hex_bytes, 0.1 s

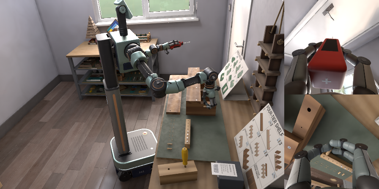R 348 846 1203, 0 100 0, 46 0 -89, 0, tips 0 -9 129, 12 4 129, -12 7 131. L 264 697 2060, 97 -1 25, -15 76 64, 35, tips 0 25 144, 12 -27 146, -12 -27 147. Base. Camera 1784, -5 51 86, 100 10 0

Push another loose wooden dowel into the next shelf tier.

800800800800800800FFF800800800800800800800800800800800800800800800D738008008008008008008008008007E67DC83D
